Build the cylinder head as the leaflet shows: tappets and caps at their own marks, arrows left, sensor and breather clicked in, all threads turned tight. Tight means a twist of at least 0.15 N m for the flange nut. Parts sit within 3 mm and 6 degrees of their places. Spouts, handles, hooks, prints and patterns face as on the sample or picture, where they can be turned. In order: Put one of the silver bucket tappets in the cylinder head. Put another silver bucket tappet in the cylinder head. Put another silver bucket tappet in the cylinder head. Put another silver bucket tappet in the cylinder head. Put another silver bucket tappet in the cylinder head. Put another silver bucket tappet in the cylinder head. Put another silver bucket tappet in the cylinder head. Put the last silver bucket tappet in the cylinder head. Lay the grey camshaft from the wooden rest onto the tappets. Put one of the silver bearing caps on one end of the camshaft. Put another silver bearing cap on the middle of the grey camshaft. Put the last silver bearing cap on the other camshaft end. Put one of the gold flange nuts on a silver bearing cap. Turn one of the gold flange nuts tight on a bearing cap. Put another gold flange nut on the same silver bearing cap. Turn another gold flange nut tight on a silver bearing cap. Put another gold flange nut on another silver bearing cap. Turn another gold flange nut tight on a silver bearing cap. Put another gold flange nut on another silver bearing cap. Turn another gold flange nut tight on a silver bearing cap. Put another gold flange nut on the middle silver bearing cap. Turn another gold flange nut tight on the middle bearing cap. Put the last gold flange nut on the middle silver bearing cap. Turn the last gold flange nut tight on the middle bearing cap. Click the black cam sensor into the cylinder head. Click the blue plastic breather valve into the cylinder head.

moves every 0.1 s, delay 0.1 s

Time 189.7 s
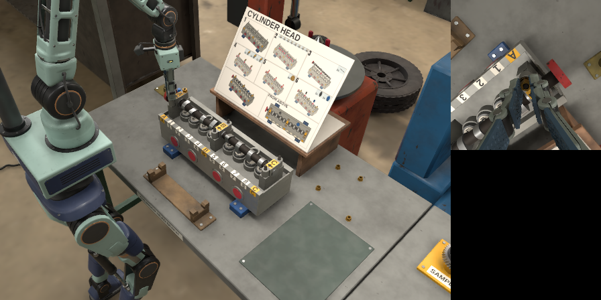C546 R452729536500600500477500597013e409597493

R500500500500556500500
R500500500500556500500
R500500500500555500500
R500500500500555500500
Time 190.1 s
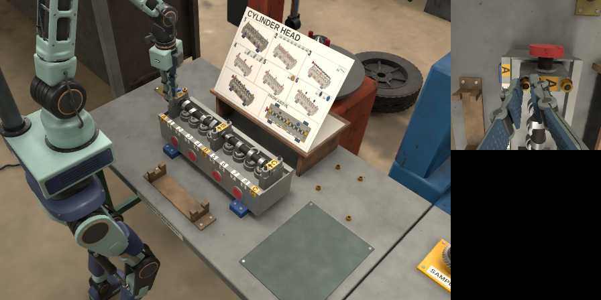C546 R452729536499600500557501582013e408597494

R500500500500556499500
R500500499500556499500
R500500499500555500500e499500501
R500500499500555500500
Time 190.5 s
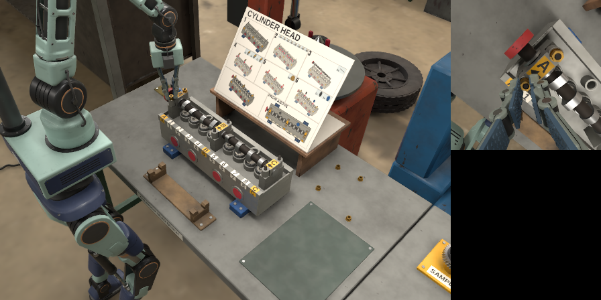C546 R452729536500600500597500524013e406597496

R500500499500553500500
R500500500500540500500
R500500500500524500510
R500500500500511500508
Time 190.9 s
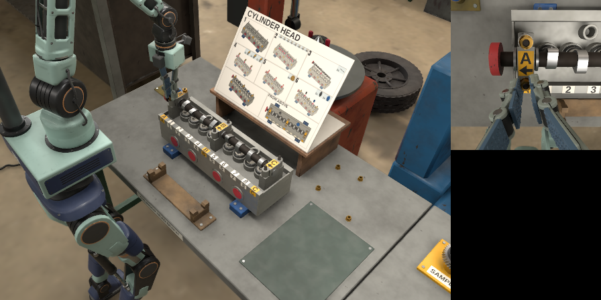C546 R452730536499600500586500449013e406597497

hold
R500500500
R500500500500496500500
R500500500500480500500
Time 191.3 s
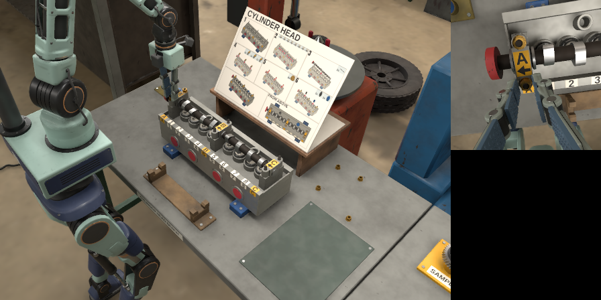C546 R452730536499600500577500437021e405597497

R500500500500462500500
R500500500500451500500
R500500500500446500500
R500500500500445500500
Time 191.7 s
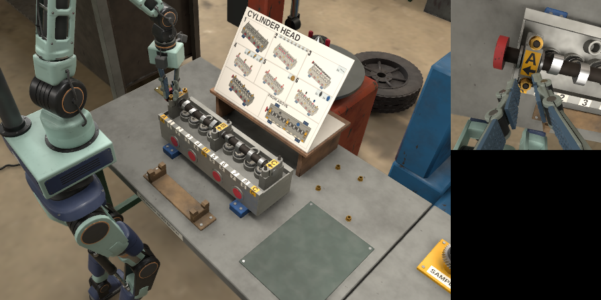C546 R452730536499600500595500470021e406597496

R500500500500444500500
R500500500500444500500
R500500500500445500500
R500500500500445500500
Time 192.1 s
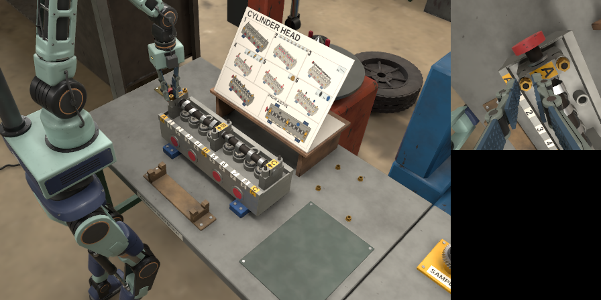C546 R452730536500600500581500558021e408597495

R500500500500444500500
R500500499500444500500
R500500500500445501500
R500500500499445501500
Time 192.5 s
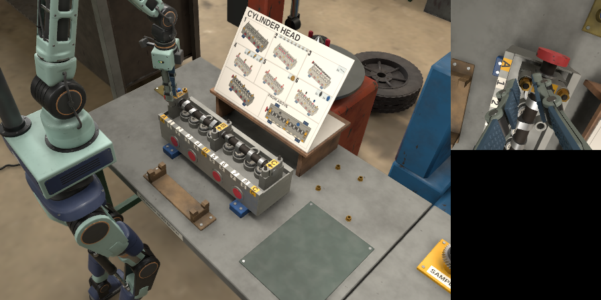C546 R452729536500600500522500598021e409597493

R500500500500444500500
R500500500500444500500
R500500500500445500500
R501500500500445500500
